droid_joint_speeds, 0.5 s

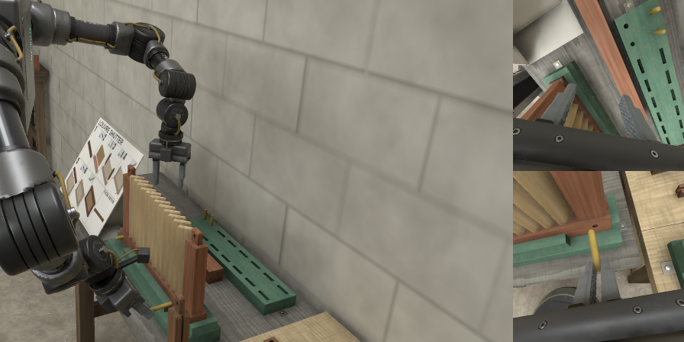R joints 32 64 -106 119 29 -42 -119, 356 -322 102, 60 18 -78, 27 -96 -2, 8. L joints 83 18 -107 98 -71 -8 53, 480 126 209, -1 -2 -100, 89 -45 0, 62. Torso joints 919. Base. Camera 214 -1238 790, 34 87 -35, 94 -33 10

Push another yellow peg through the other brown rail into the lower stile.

[0.00, -0.06, 0.02, -0.08, -0.04, -0.03, 0.07, 1.00, -0.31, -0.47, -0.11, -1.06, -0.12, 0.00, 0.58, 0.43, 0.000, 0.000, 0.000, 0.000]
